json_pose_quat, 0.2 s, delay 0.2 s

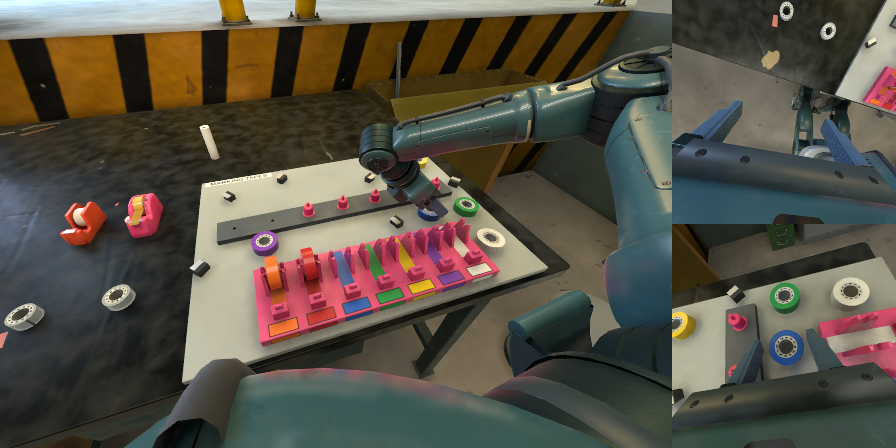R 431 -387 55, -6 -70 -71, -100 7 1, 61. L 289 337 312, 0 0 -100, 0 -100 0, 110. Base. Head -22 45. Camera 105 -30 414, 66 -26 -70, -37 -93 0
{"right": {"position": [0.431, -0.387, 0.055], "rotation": [0.281, 0.630, -0.677, 0.256], "gripper": 0.061}, "left": {"position": [0.289, 0.337, 0.312], "rotation": [0.000, 1.000, 0.000, 0.000], "gripper": 0.110}, "base": [0.000, 0.000, 0.000], "head": [-0.381, 0.778]}

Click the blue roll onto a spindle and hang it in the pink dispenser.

{"right": {"position": [0.431, -0.388, 0.034], "gripper": 0.054}, "left": {"position": [0.289, 0.336, 0.312]}}
